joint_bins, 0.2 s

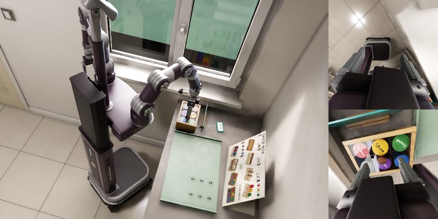R joints 2 37 36 82 -1 26 54, 467 -207 127, 0 -1 -100, -82 -58 1, 79. L joints 80 13 31 127 1 9 -2, 104 433 196, 0 -1 -100, 98 -20 0, 94. Torso joints 813. Base. Camera -528 -895 1544, 46 43 -77, 76 -65 9

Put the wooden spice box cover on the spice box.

128 96 135 157 128 124 128 254 128 128 128 128 128 128 128 255 128 128 128 128
